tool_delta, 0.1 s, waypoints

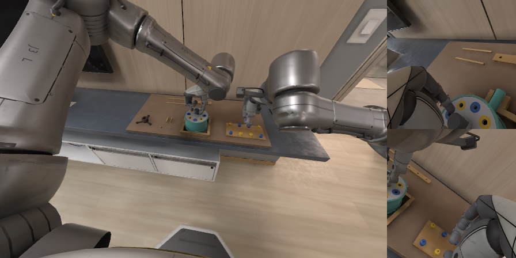R 189 312 357, 0 100 0, 15 0 99, 3, tips 17 37 122, 18 65 124, 7 47 80, -11 43 71. L 12 363 483, 2 100 -1, 81 -2 -59, 19, tips 15 -26 134, 16 -75 136, 7 -47 80, -11 -44 71. Base. Head 9 45. Camera 480, 0 71 70, 100 0 0

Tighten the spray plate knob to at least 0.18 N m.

R500500500500499499499i500499500m500500500r500500499 L501500501500500501493t501497501i500507500m500500500r500500500 B500500500 E501500
